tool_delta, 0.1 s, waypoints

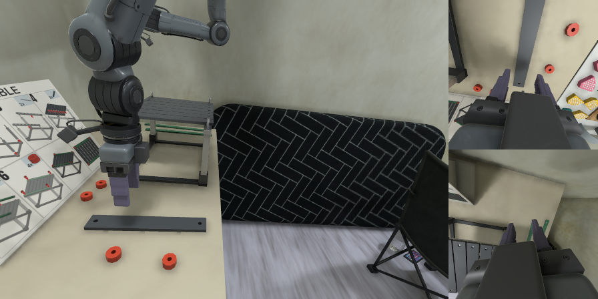R -422 79 907, -22 98 0, -43 -10 90, 36. L -180 284 364, 0 100 0, 9 0 -100, 54. Base. Camera 381, 5 40 91, 99 -12 0

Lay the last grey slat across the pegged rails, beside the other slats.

R500500500500500499500 L508499530 B500500500
